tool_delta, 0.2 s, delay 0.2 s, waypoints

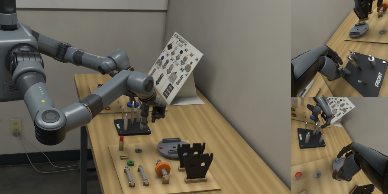R 67 729 1482, -1 100 0, 60 1 80, 32, tips 17 13 123, 26 79 125, 6 44 75, -13 40 67. L 20 771 1733, 2 100 -2, -96 3 29, 17, tips 17 -29 123, 25 -63 125, 6 -61 125, -13 -42 57. Base. Camera 1723, 2 39 92, 100 -6 0

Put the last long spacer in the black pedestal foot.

R500500499500500500499t500500500i500500500m500500500 L476517432500499500519t500509500i501490500m500488500r500502509 B500500500
